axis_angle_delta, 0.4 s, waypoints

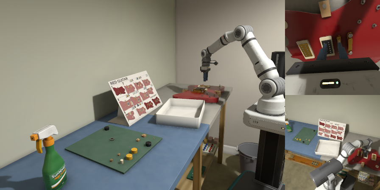R -130 -548 151, -1 0 -100, 98 19 -1, 31. Base. Camera 1413 298 501, -65 -71 -26, -72 69 -5

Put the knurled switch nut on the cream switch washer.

position: 14.6 -2.2 1.4; rotation: -0.46 -0.49 -0.74 0.7
